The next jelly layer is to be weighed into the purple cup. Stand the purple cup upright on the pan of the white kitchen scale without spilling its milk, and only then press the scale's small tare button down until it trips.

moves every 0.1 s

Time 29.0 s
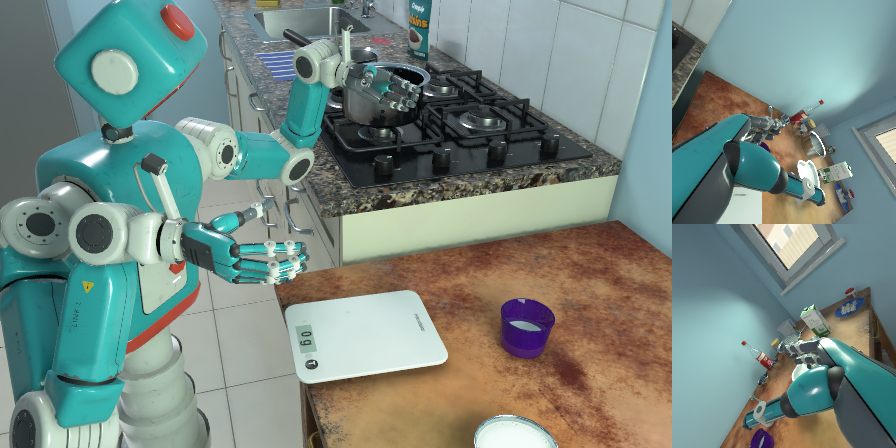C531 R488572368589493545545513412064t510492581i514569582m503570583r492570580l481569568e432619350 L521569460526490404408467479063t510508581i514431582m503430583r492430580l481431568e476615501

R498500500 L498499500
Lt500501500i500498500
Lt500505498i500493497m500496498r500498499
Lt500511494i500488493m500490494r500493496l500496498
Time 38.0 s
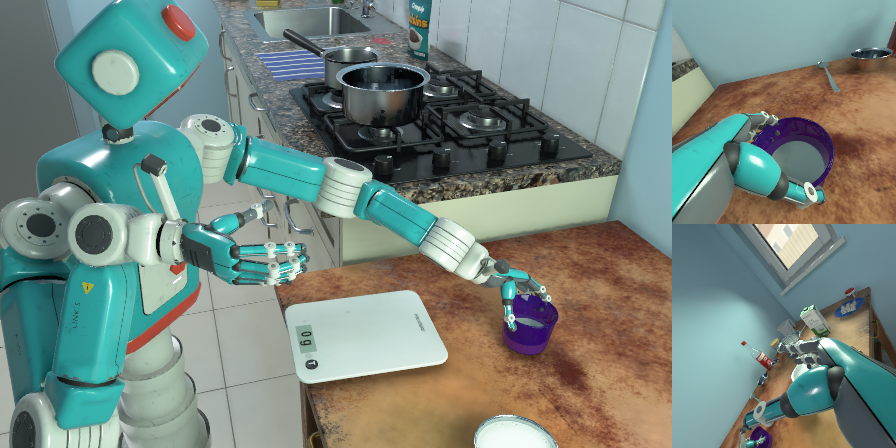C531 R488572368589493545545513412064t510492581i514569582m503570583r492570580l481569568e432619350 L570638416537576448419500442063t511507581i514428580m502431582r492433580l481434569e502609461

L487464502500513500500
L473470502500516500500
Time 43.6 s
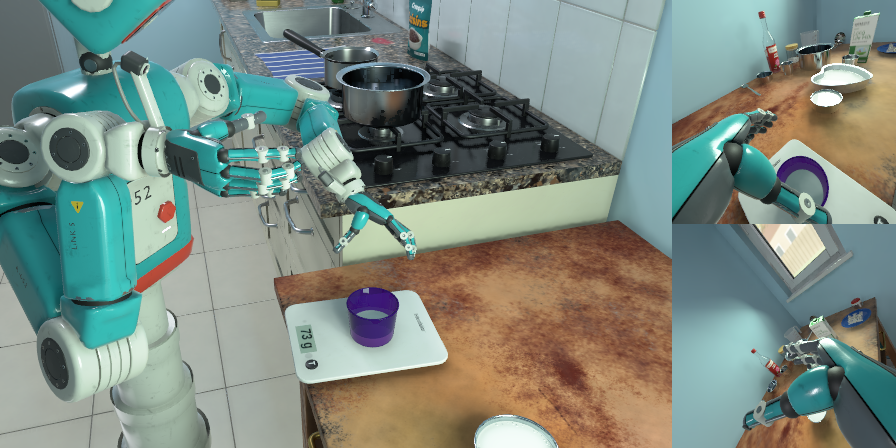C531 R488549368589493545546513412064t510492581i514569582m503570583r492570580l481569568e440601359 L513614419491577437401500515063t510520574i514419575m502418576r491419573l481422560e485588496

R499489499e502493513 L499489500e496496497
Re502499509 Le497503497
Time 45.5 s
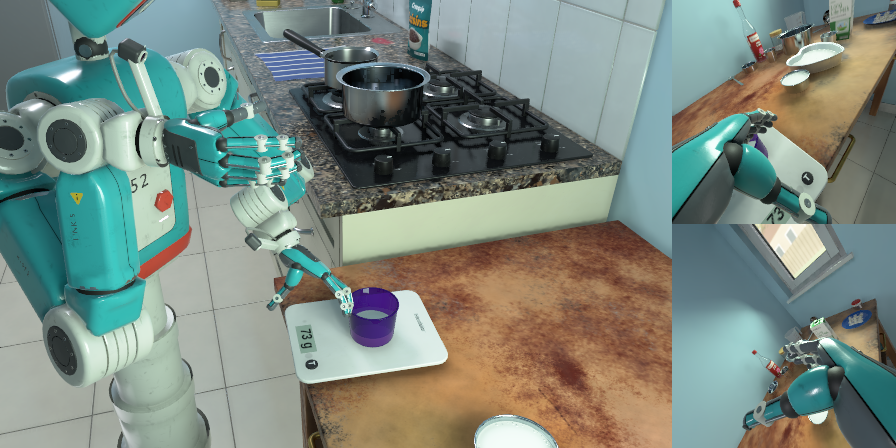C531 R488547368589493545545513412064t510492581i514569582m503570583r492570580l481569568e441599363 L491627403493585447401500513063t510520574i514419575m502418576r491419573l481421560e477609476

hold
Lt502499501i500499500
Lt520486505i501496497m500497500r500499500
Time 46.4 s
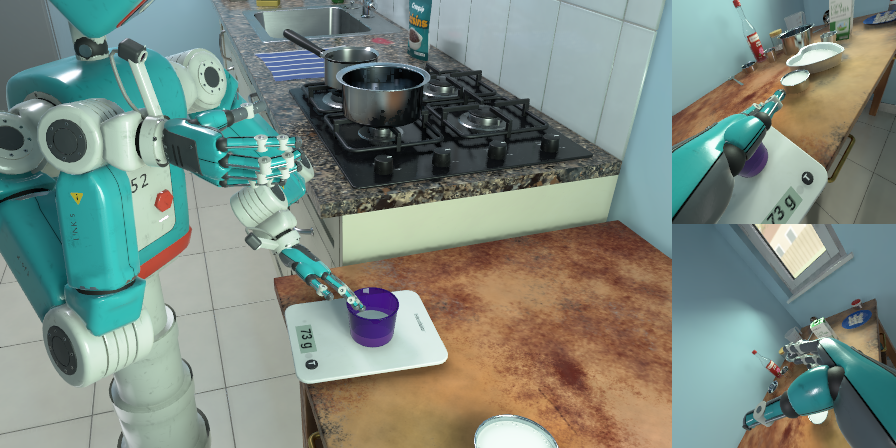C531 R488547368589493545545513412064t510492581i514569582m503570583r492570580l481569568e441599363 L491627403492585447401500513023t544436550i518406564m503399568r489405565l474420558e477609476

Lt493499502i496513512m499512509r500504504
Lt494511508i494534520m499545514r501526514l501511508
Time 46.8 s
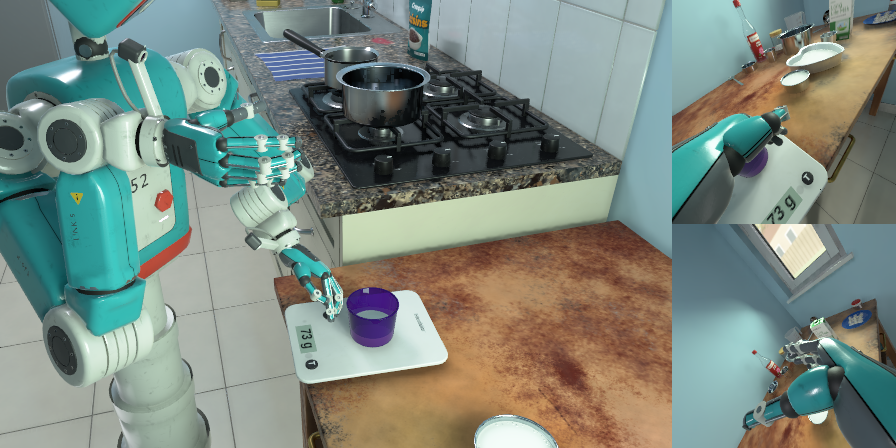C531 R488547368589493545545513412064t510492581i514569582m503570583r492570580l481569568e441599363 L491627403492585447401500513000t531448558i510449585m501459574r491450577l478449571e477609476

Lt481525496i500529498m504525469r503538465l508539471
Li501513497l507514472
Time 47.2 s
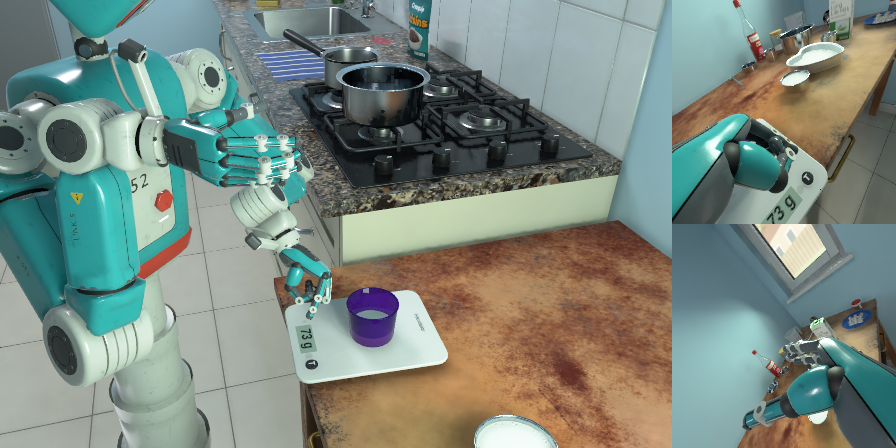C531 R488547368589493545545513412064t510492581i514569582m503570583r492570580l481569568e441599363 L491627403492585447401500513000t515469554i511468582m504471550r493473544l485475540e477609476

L499505501t498502499m500500499
L499515501t499501499
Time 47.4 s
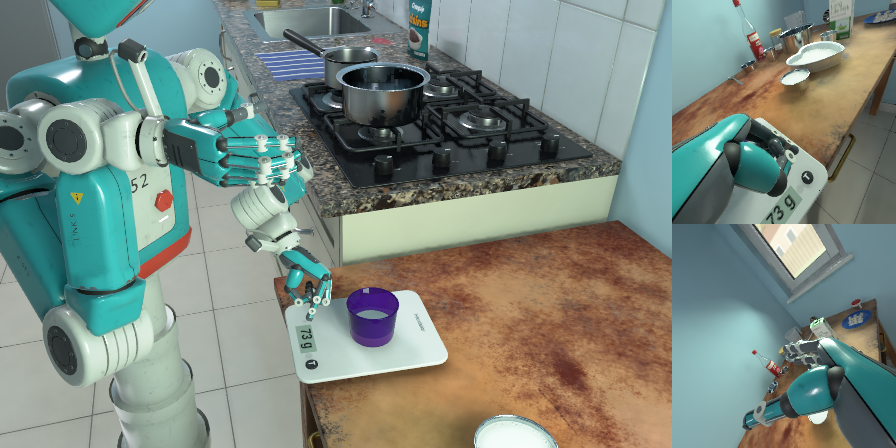C531 R488547368589493545545513412064t510492581i514569582m503570583r492570580l481569568e441599363 L491629403492585447401499513000t514470554i511468582m504471549r493474544l485474540e477609477

L499524502t499501499
L499530502e494502504
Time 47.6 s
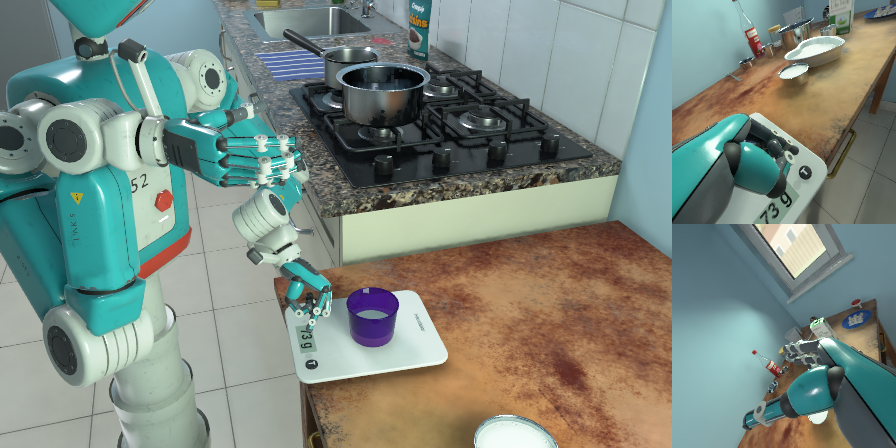C531 R488547368589493545545513412064t510492581i514569582m503570583r492570580l481569568e441599363 L491634404492585447401500513000t514471553i512468582m504471549r493474544l485474540e475610478

L499531502
L500525502
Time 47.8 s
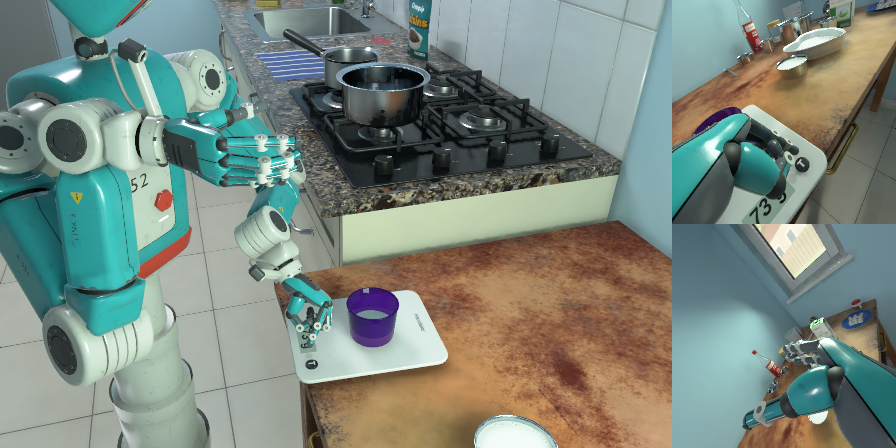C531 R488547368589493545545513412064t510492581i514569582m503570583r492570580l481569568e441599363 L491641404492585447401500513000t514471553i512468582m504471549r493474544l485474540e474611478

L499518502
L499514501
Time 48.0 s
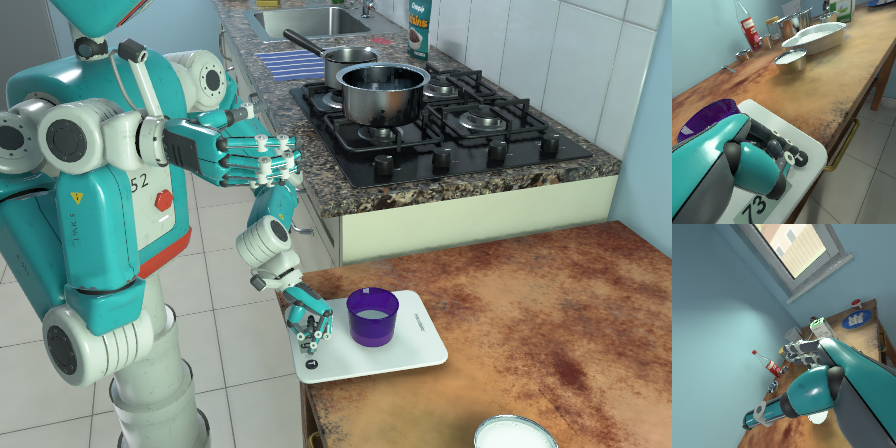C531 R488547368589493545545513412064t510492581i514569582m503570583r492570580l481569568e441599363 L491644404492585447401499514000t514471553i512468582m504471549r493474544l485474540e473611479

L499512500
L499511500
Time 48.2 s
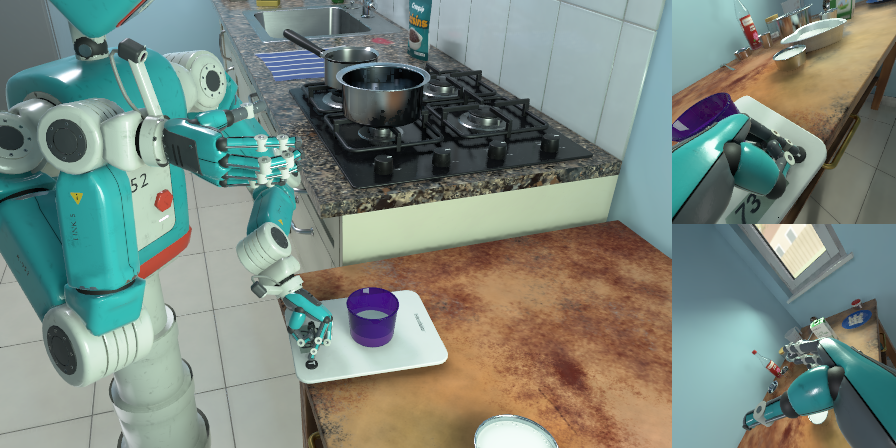C531 R488547368589493545545513412064t510492581i514569582m503570583r492570580l481569568e441599363 L491647404492585447401500514000t514471553i512468582m504471549r493474544l485474540e472612478

L499508501
L499504501
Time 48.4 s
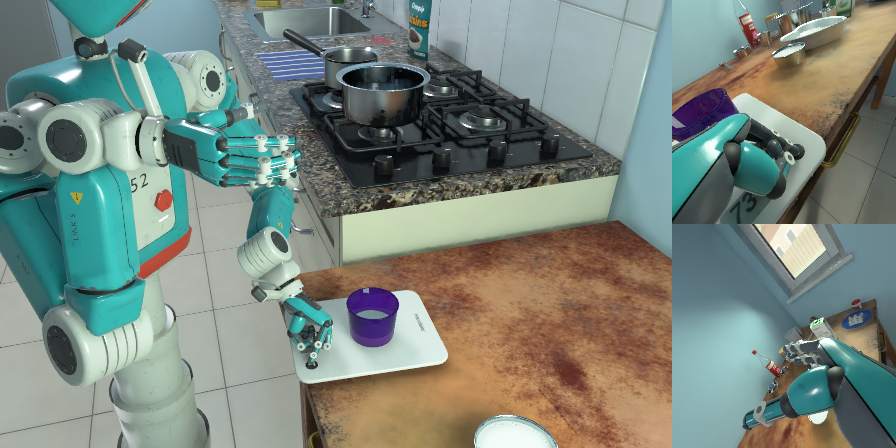C531 R488547368589493545545513412064t510492581i514569582m503570583r492570580l481569568e441599363 L491648404493585447401500514000t514471553i512469582m504471549r493474544l485474540e471612478

hold
hold
L499491501
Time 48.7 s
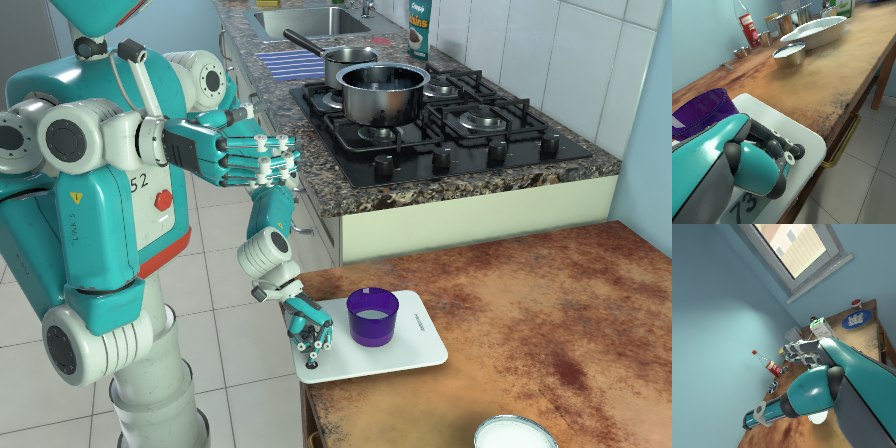C531 R488547368589493545545513412064t510492581i514569582m503570583r492570580l481569568e441599363 L491648404493584447401500514000t514471553i512469582m504471549r493474544l485474540e471612478

L499479501i499499500
L499467500
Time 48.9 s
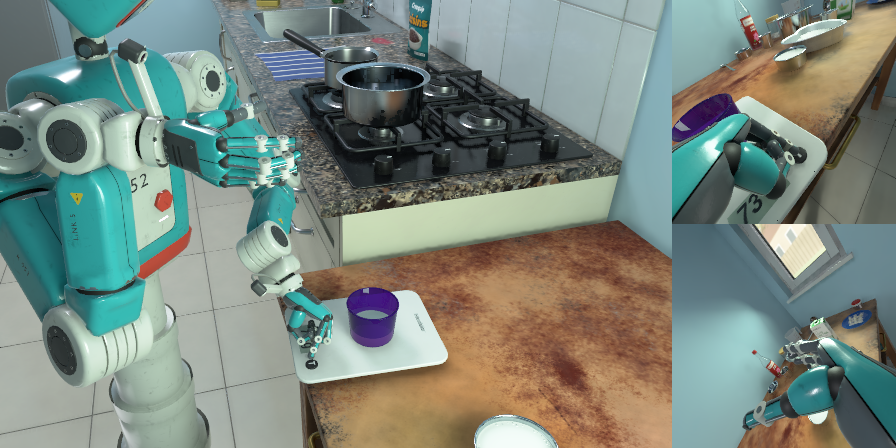C531 R488547368589493545545513412064t510492581i514569582m503570583r492570580l481569568e441599363 L491644404492585447401500513000t514471553i511469582m504471549r493474544l485474540e472612479

L499461500e514492498
L499458500i500501500e516492496
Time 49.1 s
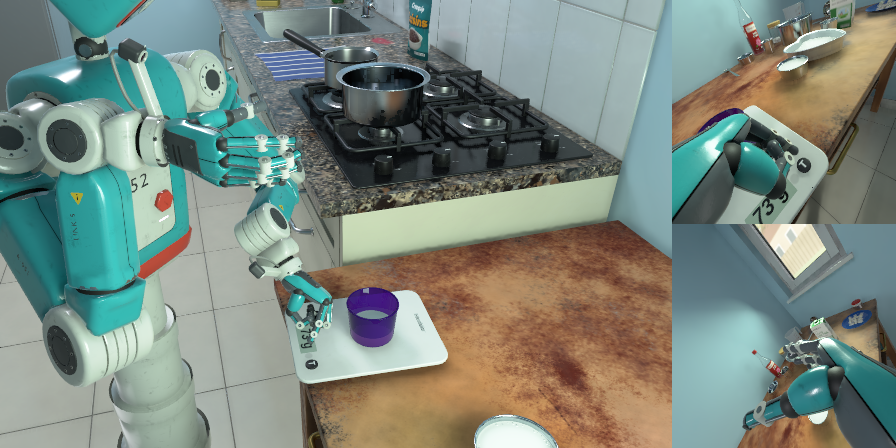C531 R488547368589493545545513412064t510492581i514569582m503570583r492570580l481569568e441599363 L491636404493585447401500513000t514471553i511468582m504471549r493474544l485474540e475610479

L499460500e514493494
L499467500i500501500e512495493
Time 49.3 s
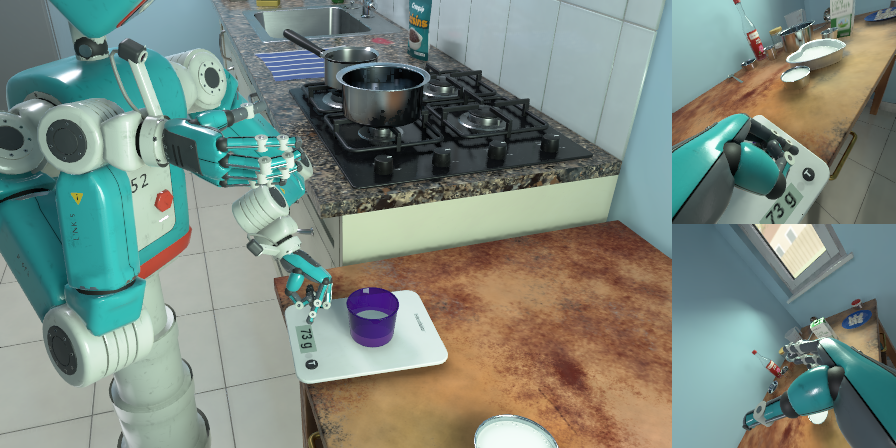C531 R488547368589493545545513412064t510492581i514569582m503570583r492570580l481569568e441599363 L491628404492585447401500513000t514471553i511469582m504471549r493474544l485474540e477609478

L499474500
L499485501i500499500
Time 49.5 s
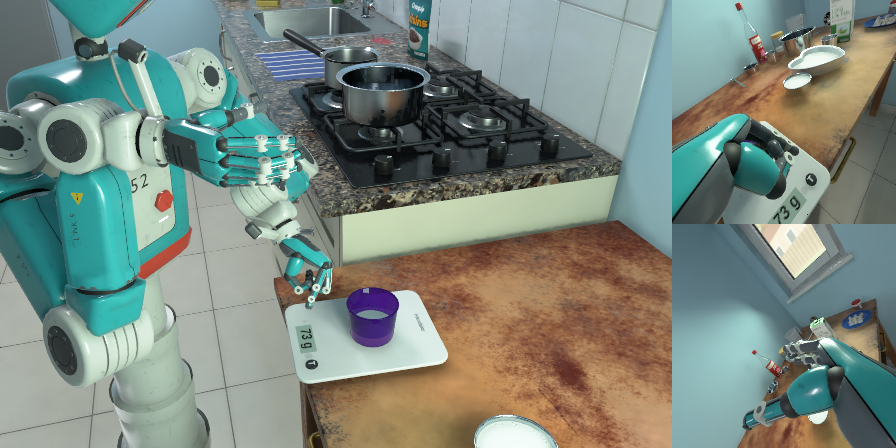C531 R488547368589493545545513412064t510492581i514569582m503570583r492570580l481569568e441599363 L491622404492585447401500513000t514471553i511469582m504471549r493474544l485474540e480608476

hold
hold
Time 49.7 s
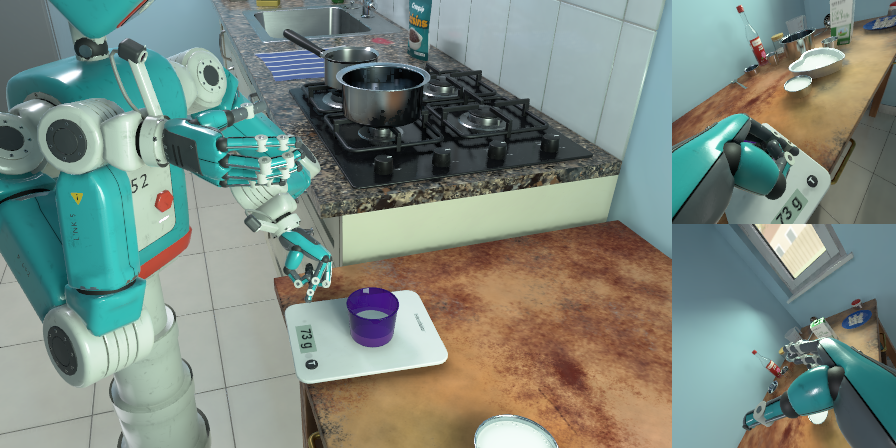C531 R488547368589493545545513412064t510492581i514569582m503570583r492570580l481569568e441599363 L491621404492585447401500513000t514471553i512470582m504471549r493474544l485474540e480608476

Li499500500
Li500501500
Lt500500502i500498501m500500501
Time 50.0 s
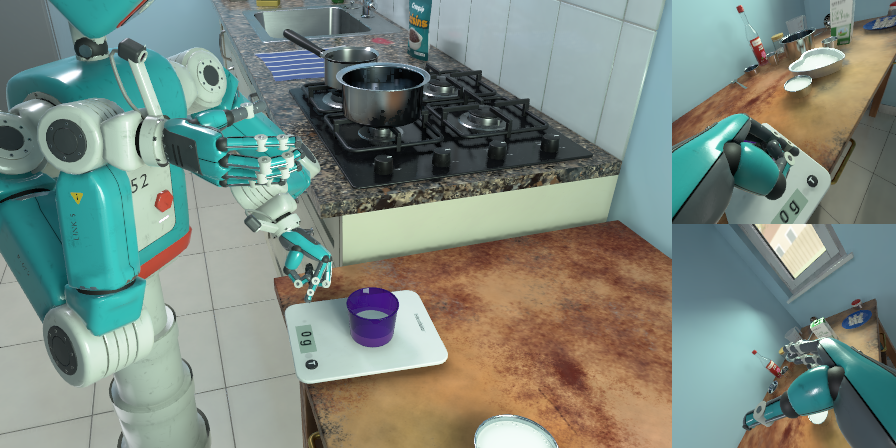C531 R488547368589493545545513412064t510492581i514569582m503570583r492570580l481569568e441599363 L491621404492585447401500513000t514471553i512470582m504471549r493474544l485474540e480608476

Lt500501511i499488503m500499508r500501503
Lt498511525i499478504m499493521r500501515l500502509
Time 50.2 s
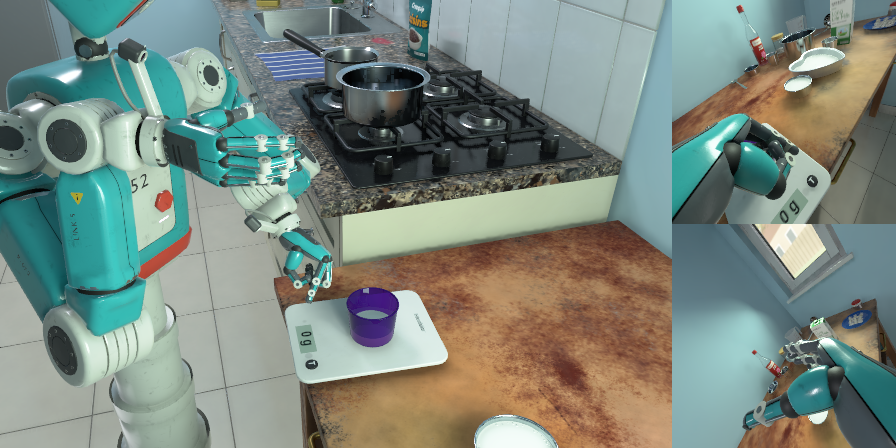C531 R488547368589493545545513412064t510492581i514569582m503570583r492570580l481569568e441599363 L491621404492585447401500513000t514471557i511466583m504471552r493474545l485474540e480608476

Lt497530526i501468500m498474530r499484532l499493525
Lt497533516i503475499m499462524r499460531l496472530
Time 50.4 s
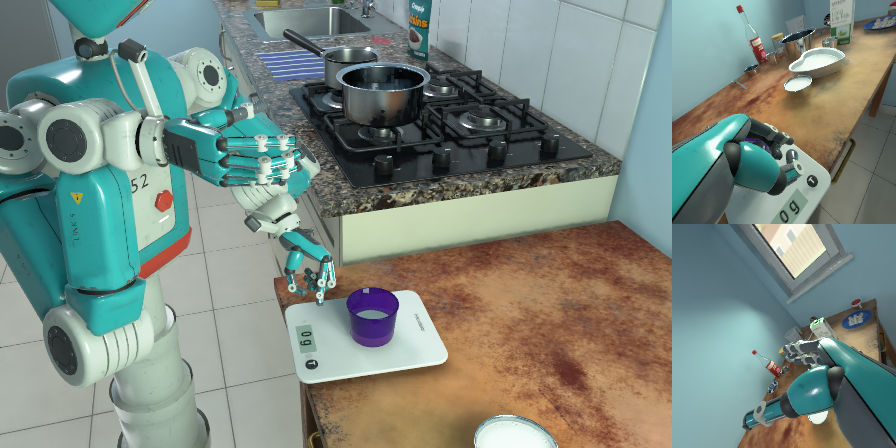C531 R488547368589493545545513412064t510492581i514569582m503570583r492570580l481569568e441599363 L491621404492585447401500513005t513476572i511454585m503468565r493475555l486476546e480608476

Lt498525504i503481497m500472511r499461518l496457517
Lt499512499m500484501r500474504
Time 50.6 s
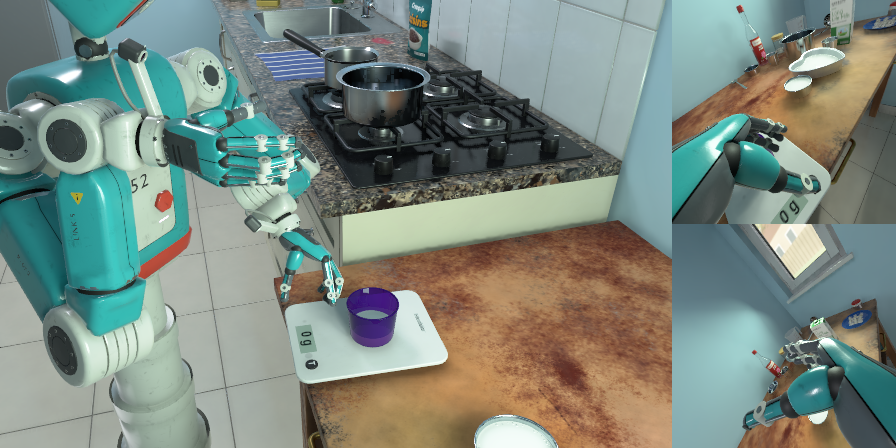C531 R488547368589493545545513412064t510492581i514569582m503570583r492570580l481569568e441599363 L491621404492585447401500513057t510503582i513434583m503438583r492442581l482449572e480608476

Lm500492500r500488499l500484496
Lm500495500l500494497
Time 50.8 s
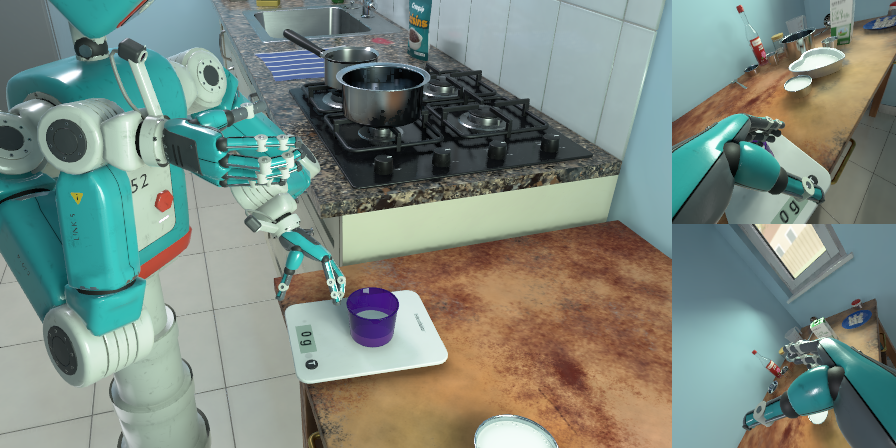C531 R488547368589493545545513412064t510492581i514569582m503570583r492570580l481569568e441599363 L491621404492585447401500513063t510507582i514431582m503432583r492432581l481434569e480608476

hold
hold
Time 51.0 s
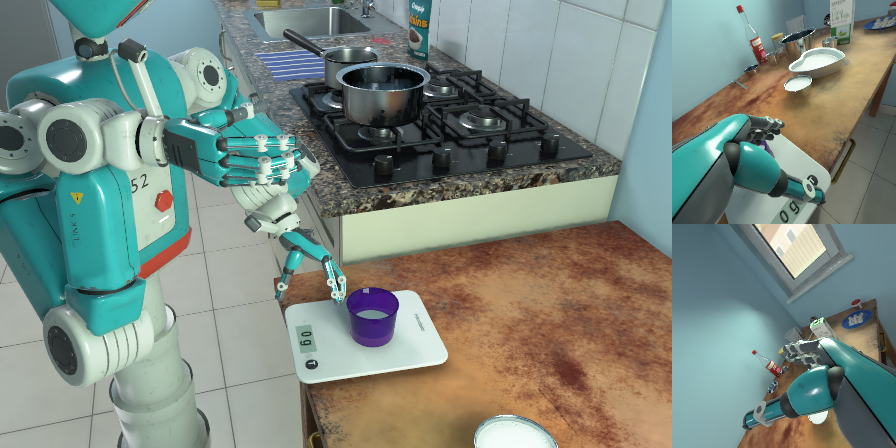C531 R488547368589493545545513412064t510492581i514569582m503570583r492570580l481569568e441599363 L491621404492585447401500513063t510508581i514430582m503430583r492430580l481432568e480608476

hold
hold
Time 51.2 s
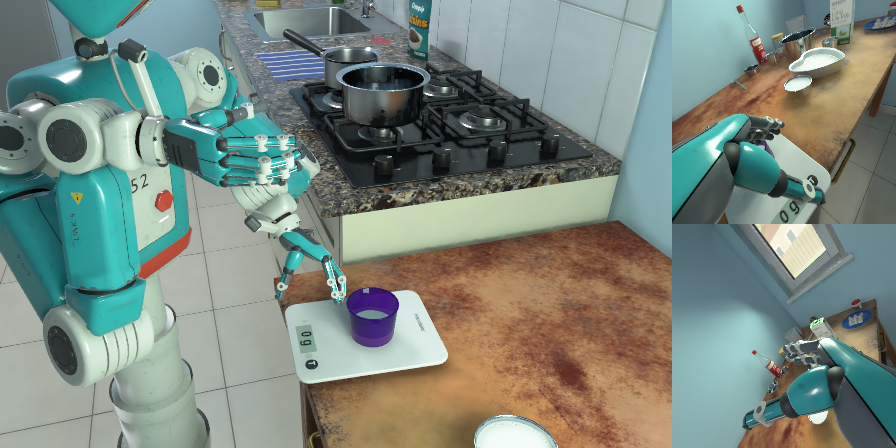C531 R488547368589493545545513412064t510492581i514569582m503570583r492570580l481569568e441599363 L491621404492585447401500513063t510508581i514430582m503430583r492430580l481431567e480608476

hold
hold
